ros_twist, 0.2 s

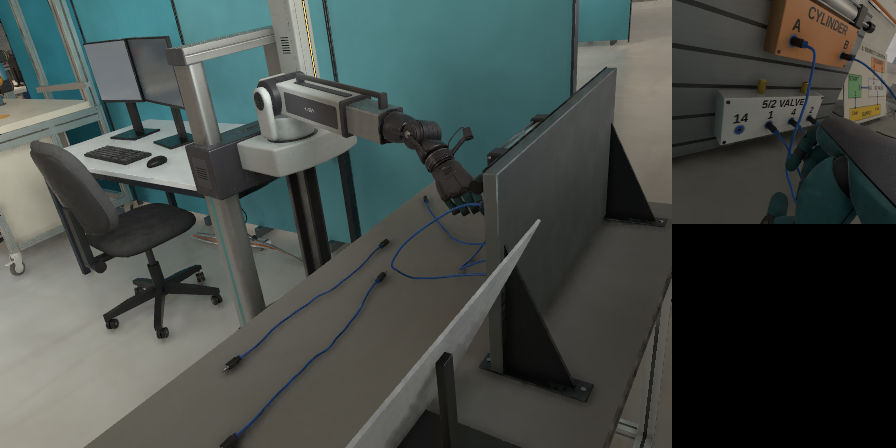R 803 -117 84, 44 18 -88, 68 -71 20, 11, tips 18 27 104, 17 69 106, 6 36 86, -9 32 78, -18 32 70. Base. Camera 1387 -1028 592, -69 59 -42, 69 70 -15

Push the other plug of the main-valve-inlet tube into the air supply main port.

twist: {linear: {x: -0.105, y: 0.058, z: -0.011}, angular: {x: 0.01, y: 0.11, z: 0.68}}
gripper: {position: 0.011}
thumb: {thumb_x: 0.000, thumb_y: 0.000, thumb_z: 0.000}
index: {index_x: 0.000, index_y: 0.000, index_z: 0.000}
middle: {middle_x: 0.000, middle_y: 0.000, middle_z: 0.000}
ring: {ring_x: 0.000, ring_y: 0.000, ring_z: 0.000}
little: {little_x: 0.000, little_y: 0.000, little_z: 0.000}
cmd_vel: {linear: {x: 0.000, y: 0.000}, angular: {z: 0.00}}
